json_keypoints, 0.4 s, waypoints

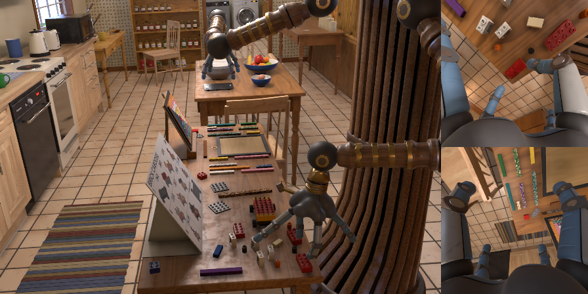R 259 -852 1074, 0 0 -100, 98 18 0, 195, tips 0 -110 179, 109 0 179, 0 109 179, -109 0 179. L 533 343 838, 13 -5 -99, -29 -96 1, 77, tips 0 48 179, 146 0 158, 0 -48 179, -146 0 157. Base. Camera 1150 1199 1598, -36 -85 -39, -91 41 -4
{"right": {"points": [259.5, -851.5, 1194.5, 153.3, -870.8, 1074.6, 365.4, -832.9, 1074.3], "thumb": [0.0, -109.6, 178.9], "index": [109.4, 0.0, 179.0], "middle": [0.0, 109.5, 179.0], "ring": [-109.4, 0.0, 179.0]}, "left": {"points": [517.4, 348.4, 957.3, 518.8, 296.6, 838.7, 546.4, 389.3, 838.0], "thumb": [0.0, 48.2, 178.5], "index": [146.0, 0.0, 157.7], "middle": [-0.1, -48.1, 178.9], "ring": [-145.6, 0.0, 157.4]}, "base": [0.0, 0.0, 0.000]}

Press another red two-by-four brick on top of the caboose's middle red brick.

{"right": {"points": [259.2, -851.5, 1194.4, 153.1, -870.8, 1074.6, 365.1, -832.9, 1074.3], "middle": [0.0, 109.4, 179.0]}, "left": {"points": [516.7, 349.4, 949.4, 518.9, 298.3, 830.6, 546.4, 390.8, 830.5], "index": [145.5, 0.0, 157.9], "middle": [-0.1, -48.2, 178.8], "ring": [-145.7, 0.0, 157.3]}, "base": [-0.1, -0.1, 0.000]}
